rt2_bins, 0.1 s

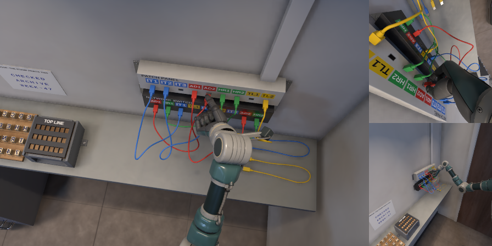R 746 -250 1184, 91 40 -8, -11 4 -99, 0, tips 12 37 123, 16 57 126, 6 45 63, -10 43 56, -22 41 51. Base. Camera 307 -247 2076, 38 6 -93, 15 -99 0

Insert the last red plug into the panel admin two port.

0 130 128 128 128 128 128 255 128 128 128 128 128 128 128 128 128 128 128 128 128 128 128 128 128 128
